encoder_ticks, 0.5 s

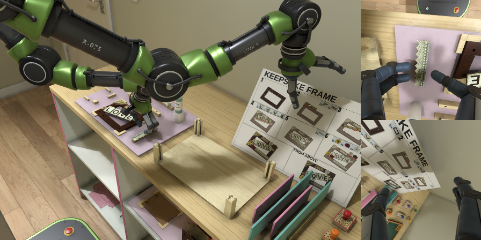R joints 30 48 69 0 -112 0, 721 -589 327, 61 -35 -71, 61 -36 71, 126, tips 0 -75 146, 12 74 147, -12 74 147. L joints -47 26 63 -26 -113 -50, 457 -124 47, 0 -8 -100, 2 100 -8, 35, tips 0 27 129, 12 -26 131, -12 -26 131. Torso joints 716. Base. Camera -78 -876 769, 56 58 -60, 73 -69 1
2387,2598,2828,2047,776,2051,126,0,-75,146,12,74,147,-12,74,147,1516,2349,2762,1748,759,1482,35,0,27,129,12,-26,131,-12,-26,131,716,0,0,2048

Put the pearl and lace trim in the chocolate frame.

2388,2598,2828,2048,776,2051,126,0,-75,146,12,74,147,-12,74,147,1518,2351,2724,1760,796,1499,35,0,26,129,12,-26,131,-12,-26,131,716,0,0,2048
